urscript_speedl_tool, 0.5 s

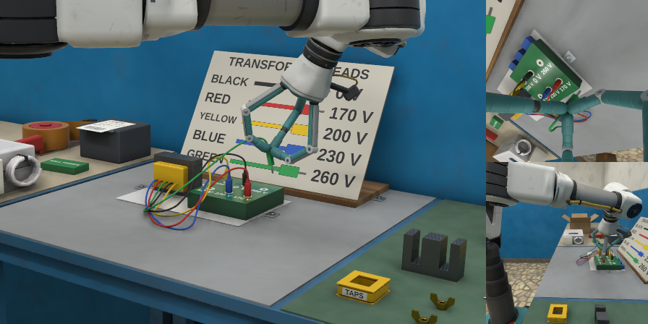R 44 326 1330, -39 89 23, -33 10 -94, 3, tips 0 -7 167, 6 4 166, -8 5 168. Camera 432, 0 24 97, 100 -2 0

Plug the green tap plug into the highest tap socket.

speedl(in_tool([0.003, -0.106, 0.100, 0.19, -0.33, 0.05]), a=5)
rq_move(255)
set_thumb([0.000, 0.000, 0.000])
set_index([0.000, 0.000, 0.000])
set_middle([0.000, 0.000, 0.000])
